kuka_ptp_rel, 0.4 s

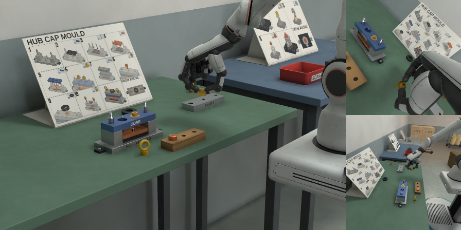R joints 8 -5 133 40 29 -76, 531 25 104, 1 3 -100, 93 36 2, 9, tips 25 44 155, 25 86 157, 9 64 89, -14 61 80, -31 59 72. Torso joints 489. Base. Camera -550 1365 608, 63 -71 -32, -75 -67 -1

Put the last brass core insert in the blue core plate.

PTP_REL {A1 -12.61, A2 3.30, A3 -5.29, A4 -10.37, A5 -4.03, A6 20.76}
GRIP(0.0)
